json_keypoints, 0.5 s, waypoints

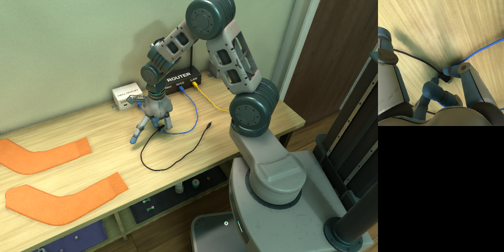R 363 -363 775, 0 0 -100, -79 -61 0, 84, tips 0 -126 135, 20 0 157, 0 -23 98, -20 0 158. Base. Camera 371 372 1551, -12 -68 -73, -99 14 2
{"arm": {"points": [362.6, -363.4, 894.9, 403.7, -331.4, 775.0, 321.5, -394.8, 774.8], "thumb": [0.0, -126.3, 135.5], "index": [20.0, 0.0, 157.3], "middle": [0.0, -23.5, 98.4], "ring": [-20.3, 0.0, 157.6]}, "base": [0.0, 0.0, 0.000]}

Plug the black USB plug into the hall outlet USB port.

{"arm": {"points": [367.1, -360.0, 888.9, 407.8, -327.8, 769.0, 326.4, -391.6, 768.8], "index": [20.6, 0.0, 157.5], "middle": [0.0, -23.4, 98.4], "ring": [-20.2, 0.0, 157.6]}}
